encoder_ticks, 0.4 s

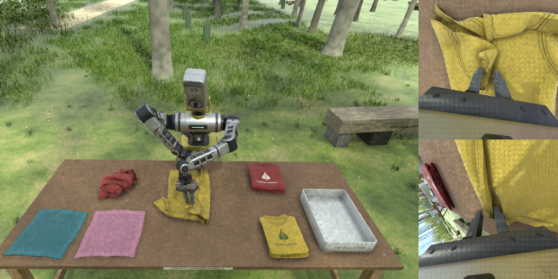R joints 131 13 -146 138 -51 -15 63, 265 26 767, 0 71 -71, 0 -71 -71, 25. L joints 98 -5 -106 59 -90 83 41, 534 -33 764, 20 16 -97, -37 -90 -23, 26. Torso joints 224. Base. Camera 1523 35 1803, -84 2 -54, 1 100 2
3539,2194,382,3619,1472,1882,2765,25,3158,1988,846,2724,1024,2995,2518,26,224,0,0,2048

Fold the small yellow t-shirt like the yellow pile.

3645,2359,400,3663,1568,2099,2663,26,3195,1958,899,2717,1057,3007,2621,30,225,0,0,2048
